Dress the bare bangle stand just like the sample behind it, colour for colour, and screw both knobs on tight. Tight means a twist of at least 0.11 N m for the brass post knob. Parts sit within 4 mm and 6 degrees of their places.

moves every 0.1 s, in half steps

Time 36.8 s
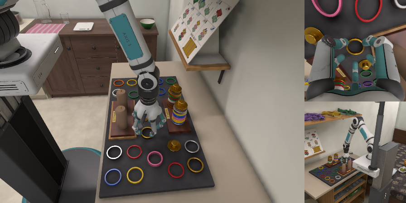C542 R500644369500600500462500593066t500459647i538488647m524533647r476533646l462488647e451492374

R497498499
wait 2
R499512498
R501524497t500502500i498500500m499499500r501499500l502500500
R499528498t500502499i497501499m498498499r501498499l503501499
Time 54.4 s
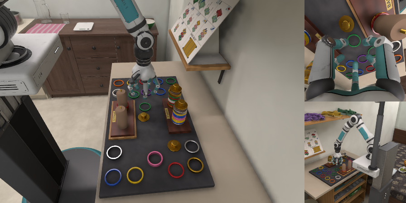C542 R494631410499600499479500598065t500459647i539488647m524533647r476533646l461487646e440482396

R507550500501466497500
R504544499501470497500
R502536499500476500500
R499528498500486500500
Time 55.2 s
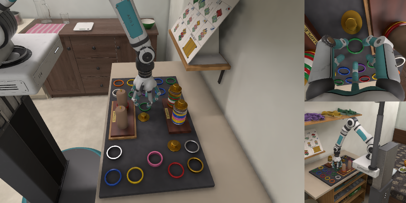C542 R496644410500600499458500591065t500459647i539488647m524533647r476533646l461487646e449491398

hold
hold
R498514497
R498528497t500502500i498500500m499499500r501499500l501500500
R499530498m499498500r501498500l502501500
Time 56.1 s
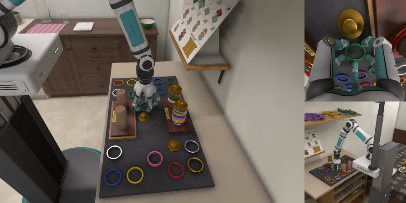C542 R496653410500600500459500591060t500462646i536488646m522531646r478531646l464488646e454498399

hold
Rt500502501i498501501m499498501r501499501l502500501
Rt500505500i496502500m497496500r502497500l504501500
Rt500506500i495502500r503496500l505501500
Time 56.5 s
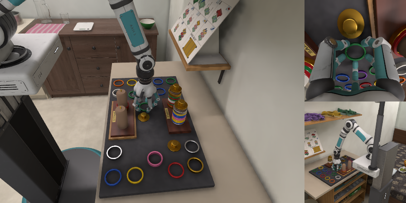C542 R496653410500600500459500591056t500465647i535488647m522530647r479529647l465489647e454498399

Rt500501500i494502500m498498500r503496500l505502500
Rt500503499i497501499m498497499r501498499l503501499
Ri496501498m497496498r502497498
Rt500504498
R496504498l503501499
Rt500503499r501498499
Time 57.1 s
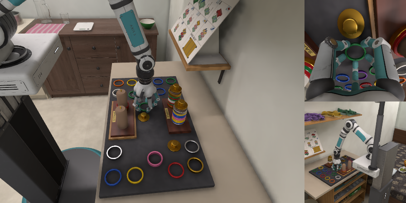C542 R496653410500600500459500591055t500465647i534489646m521530646r479529646l466489646e454498399

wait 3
R498500497
R498496497
R496492498
R497482499
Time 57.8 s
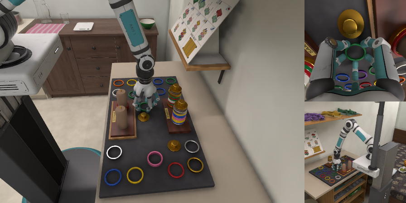C542 R496652410500600500459500591055t500465647i534489646m521530646r479529646l466489647e453497399

R497474499
R496458498500502500500
R492442496500506500500
R485420495500514500500
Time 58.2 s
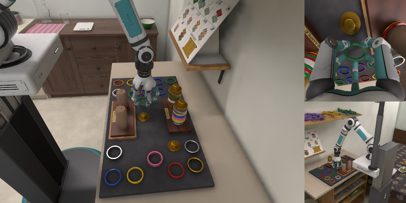C542 R495641410500600499462501592055t500465647i534489646m521530646r479529646l466489647e449490398

R478404493500520500500
R470398491500524500500
R459402489501524502500
R442416485501524502500
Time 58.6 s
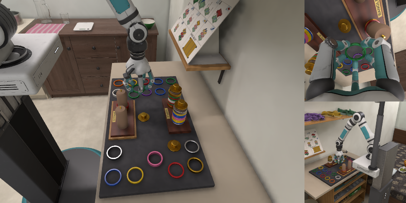C542 R487620408500600500479500598055t500465647i534489646m521530646r479529646l466489647e432475394

R429434482500524500500
R424470483500522500500
R429502482501518502500
R452516486
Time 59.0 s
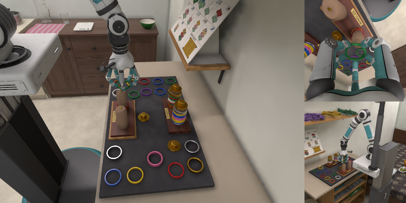C542 R471615404500600500494500600055t500465647i534489646m521530646r479529646l466489647e418467390

R476516492
R488512496
R491506497
R493502497500502500500
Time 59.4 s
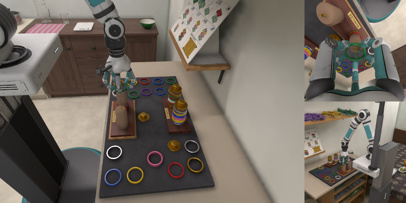C542 R469617404500600500494500600055t500465647i534489646m521530646r479529646l466489647e419467390

hold
R499498498500500500500
hold
R501500497
R499514496
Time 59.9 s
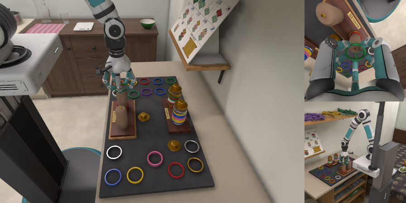C542 R469618404500600500495500600055t500465647i534489646m521530646r479529646l466489647e419467390

R499528496i497501500m498497500l504500499
R499536498
R499544498
R499556498
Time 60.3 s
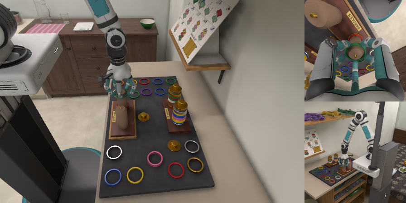C542 R469627404500600500495500600055t500465647i534489647m521530647r479529646l466489647e427471392

R498564497
R498560497
R499550498i498501499m499497499r501498500l503501499
R497534499t500501500i499500500m500499500r500499500l501500500
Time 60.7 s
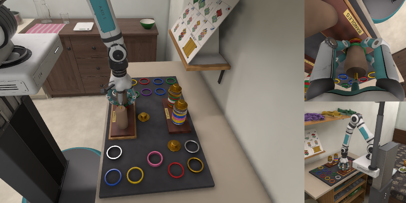C542 R469640404500600500495500600055t500465647i534489647m521530647r479529646l466489647e438480395

R496520498t500499500i501500500m500501500r500501500l499500500
Rm500501500
Rt500499500i501500500m501501500r499501500l499499500
Rt500499500i501499500m501501500r499501500l499499500
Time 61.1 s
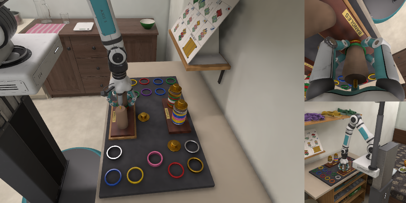C542 R469642404500600500495500600058t500464647i535489647m522531647r479530646l465488647e440482396

Rt500497500i503499500m502502500r498503500l497499500
Rt500495500i505498500m502503500r497504500l496499500
Ri504499500r498503500
Ri502499499m501501499r499501500
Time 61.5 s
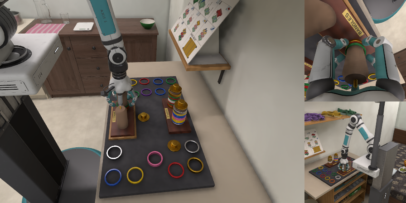C542 R469642404500600500495500600066t500459647i539487647m524534647r476533646l461487647e440482396

R499488498i500500499
R499470498
R499442498
R498416497
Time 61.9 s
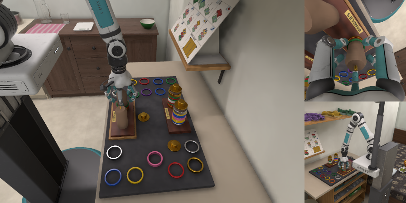C542 R469633404500600500495500600066t500459647i539487646m524533646r476533646l461487647e435477394

R500406507500504500500
R507408522500510500500
R518436546500516500500
R529474572500524500500
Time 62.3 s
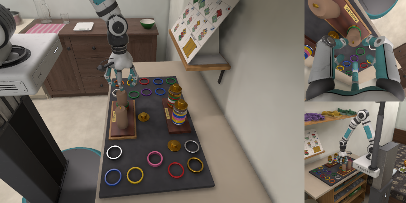C542 R472616411501600500504500600066t500459647i539487646m524533646r476533646l461487647e420468393

R536506587501528502500
R536526587501528502500
R533538583500528500500
R531544583502530499500
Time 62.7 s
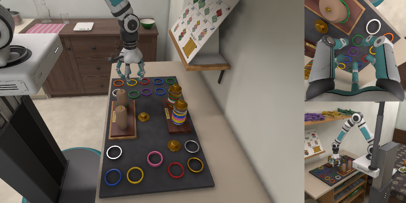C542 R480623431500600499526501596066t500459647i539487646m524533646r476533646l461487647e428474403

R530548581502530499500
R530548578502528499500
R530550578502528499500
R530550578502528499500
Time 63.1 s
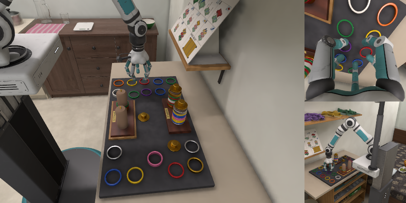C542 R487634449500600499547501588066t500459647i539487646m524533646r476533646l461487647e437487416

R529548572502526499500
R525542563502522499500
R518530548502514499500
R511516531502506499500
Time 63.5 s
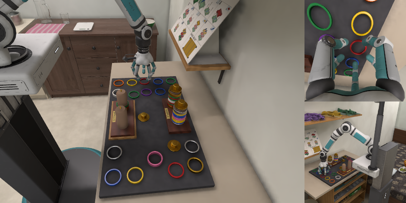C542 R492643462500600499559501581066t500459647i539487646m524533646r476533646l461487647e442499425

R507508517
R503504508
R499500503
R500498500
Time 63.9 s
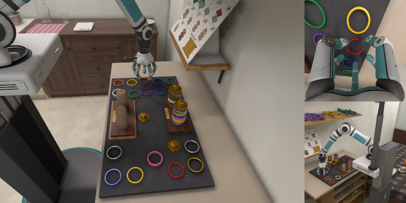C542 R493644465500600499559501581066t500459647i539487646m524533646r476533646l461487647e443501427

hold
hold
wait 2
R499512498
R499528498t500503500i499500500m499499500r501499500l502501500
